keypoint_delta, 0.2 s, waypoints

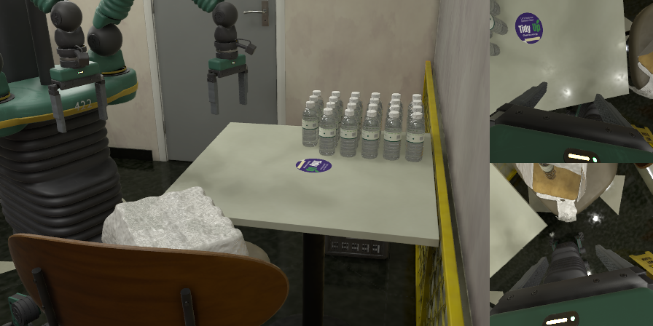R -429 427 1329, 0 100 0, -68 0 -74, 110. L -63 469 1563, 0 100 0, -68 0 -74, 110. Base. Camera 1448, -1 39 92, 100 4 0

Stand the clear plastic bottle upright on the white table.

hold
